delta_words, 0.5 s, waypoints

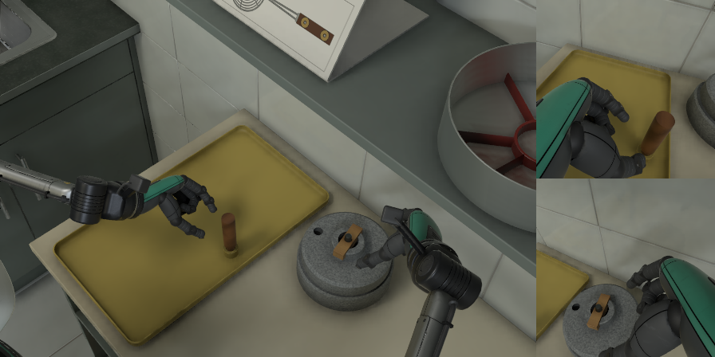R 167 894 605, -52 78 33, 56 2 83, 57, tips 15 -2 125, 15 96 126, 6 43 74, -10 40 66, -22 40 59. L -121 1005 728, 68 70 -22, -31 0 -95, 27, tips 15 -18 125, 15 -75 126, 7 -44 75, -10 -40 66, -21 -39 60. Base. Camera 1100, -1 77 63, 100 1 0

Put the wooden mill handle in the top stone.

R right 0 tipaway 0 open 1t500500500i500501500m500500499r500500500l501499501 L right 18 down 11 near 6t500501500i500500500m500500500r500500500l500500500 B500500500
